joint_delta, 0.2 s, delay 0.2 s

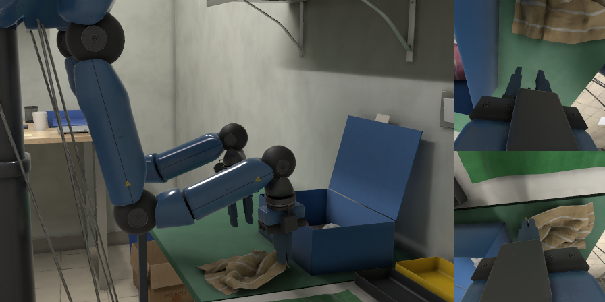R joints 9 6 108 4 -109 79, 476 -262 867, 10 5 -99, -99 -6 -10, 2. L joints -31 13 101 -1 -109 -57, 464 -14 882, 10 -4 -99, -99 -4 -9, 32. Torso joints 687. Base. Camera -41 -1387 1334, 31 93 -18, 95 -32 0

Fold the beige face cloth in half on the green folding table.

R534512549541483509498 B500500500
